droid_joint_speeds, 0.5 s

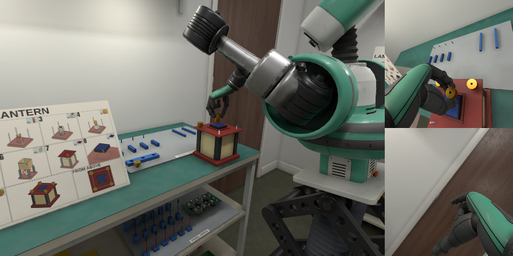R joints 68 96 -48 121 -134 34 -126, 564 -382 329, 65 0 -76, 76 -1 65, 72, tips 16 -12 123, 15 106 123, 6 44 74, -10 40 66, -21 39 59. L joints 133 23 -115 114 83 -87 122, 468 56 187, 0 -1 -100, -81 -59 1, 17, tips 14 -28 125, 24 -61 126, 6 -60 125, -10 -43 56, -22 -41 51. Torso joints 223. Base. Camera -177 728 416, 73 -61 -30, -63 -78 4

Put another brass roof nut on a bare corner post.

[0.00, -0.03, 0.01, -0.01, -0.01, 0.02, -0.01, 0.25, 0.000, 0.000, 0.000, 0.000, 0.000, 0.000, 0.000, 0.000, 0.000, 0.000, 0.000, 0.000, 0.000, 0.000, 0.000, -0.01, 0.01, -0.01, -0.01, -0.01, 0.01, -0.02, 0.97, 0.002, 0.000, -0.002, 0.000, 0.000, 0.000, 0.000, 0.000, 0.000, 0.000, 0.000, 0.000, 0.000, 0.000, 0.000, 0.000, -0.118, -0.051, -0.004]
